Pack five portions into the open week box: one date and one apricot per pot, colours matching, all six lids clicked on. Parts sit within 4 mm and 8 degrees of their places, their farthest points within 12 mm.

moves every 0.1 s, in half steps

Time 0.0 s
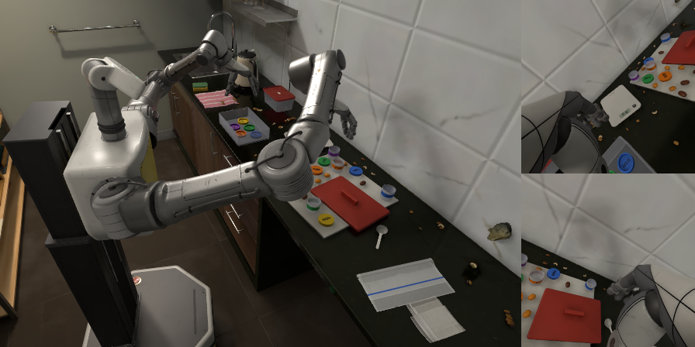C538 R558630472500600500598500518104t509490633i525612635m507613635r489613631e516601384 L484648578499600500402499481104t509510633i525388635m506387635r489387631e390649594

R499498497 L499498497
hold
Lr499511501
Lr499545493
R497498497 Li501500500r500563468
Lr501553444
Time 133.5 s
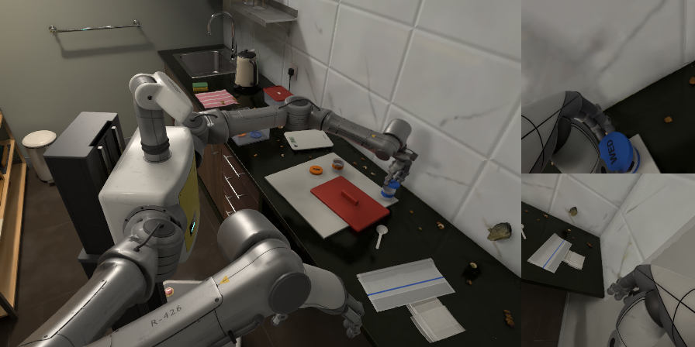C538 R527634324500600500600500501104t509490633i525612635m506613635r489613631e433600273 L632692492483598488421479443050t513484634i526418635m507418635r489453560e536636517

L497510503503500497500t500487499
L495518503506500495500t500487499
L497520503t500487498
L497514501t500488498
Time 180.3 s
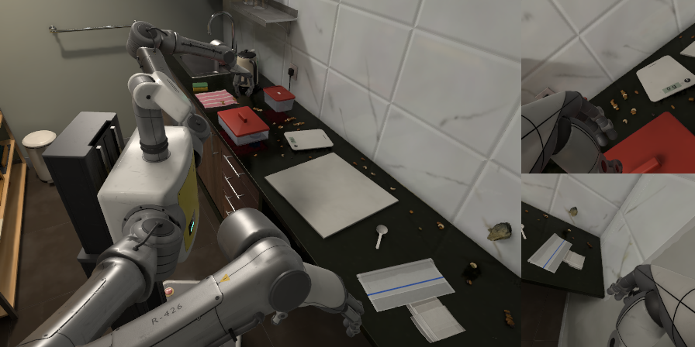C538 R527634325500600500600500501104t509490633i525612635m506613635r489613631e434600273 L484663613500600500411500454027t515471634i526428635m507427635r489457571e401588545

hold
hold
hold
hold
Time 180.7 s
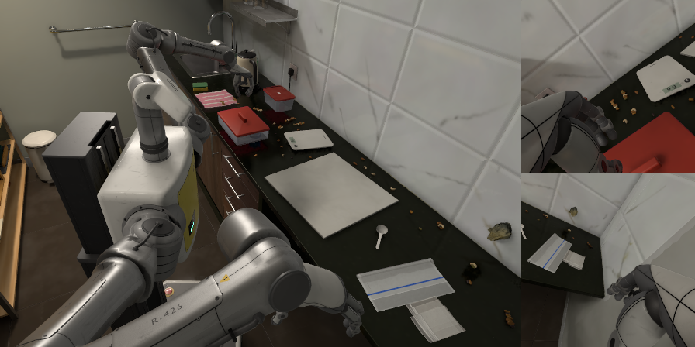C538 R527634324500600500600500501104t509490633i525612635m506613635r489613631e434600273 L484663613500600500411500454027t515471634i526428635m507427635r489457571e401589545

hold
hold
hold
hold
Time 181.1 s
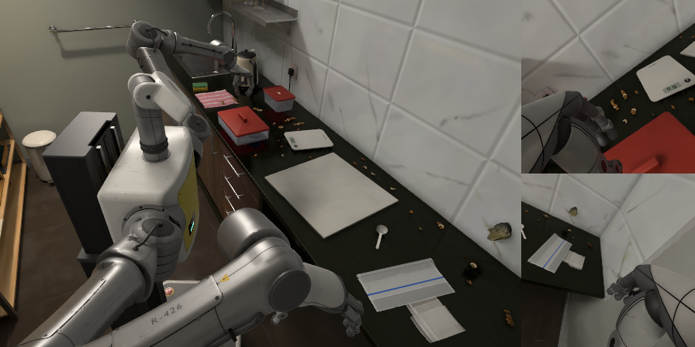C538 R527634325500600500600500501104t509490633i525612635m506613635r489613631e434600273 L484663613500600500411500454027t515471634i526428635m507427635r489457571e401589545

done
